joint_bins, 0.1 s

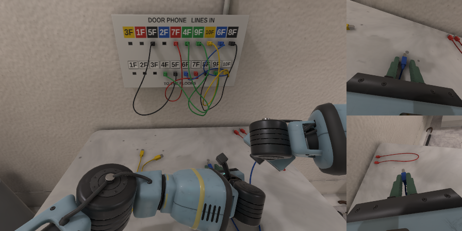R joints 147 40 -119 114 59 -89 -46, 587 -283 864, 53 -47 -71, -79 -58 -20, 12. L joints 111 -17 -105 67 -157 88 107, 612 -131 755, 86 16 -49, 18 -98 1, 28. Torso joints 284. Base. Head 2 31. Camera 239 3 1209, 86 3 -51, 3 -100 0

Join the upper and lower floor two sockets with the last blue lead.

128 128 128 128 128 128 128 1 128 128 128 128 128 128 128 65 128 128 128 128 128 128
